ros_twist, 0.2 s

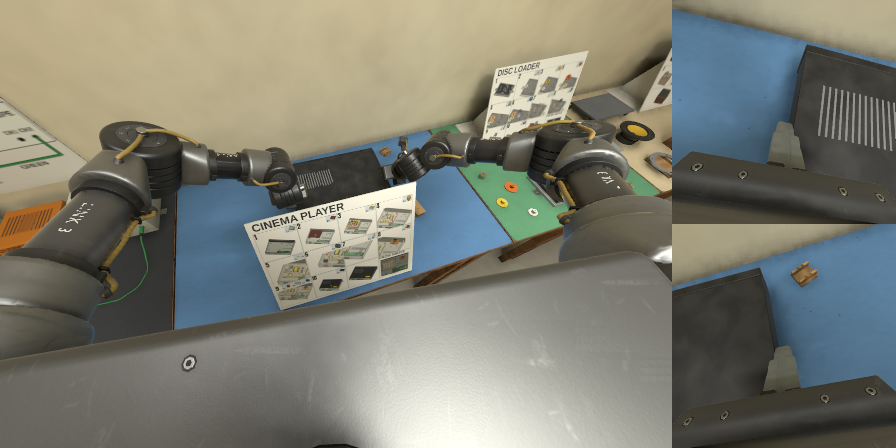R 638 -291 56, 57 4 -82, 10 -100 1, 0. L 601 72 56, 57 7 -82, 11 -99 -1, 0. Base. Camera 114 -11 701, 47 -8 -88, -17 -99 0

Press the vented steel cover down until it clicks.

right_twist: {linear: {x: 0.000, y: 0.005, z: -0.021}, angular: {x: 0.00, y: 0.00, z: 0.00}}
right_gripper: {position: 0.000}
left_twist: {linear: {x: 0.000, y: 0.000, z: -0.021}, angular: {x: 0.00, y: 0.00, z: 0.00}}
left_gripper: {position: 0.000}
cmd_vel: {linear: {x: 0.000, y: 0.000}, angular: {z: 0.00}}
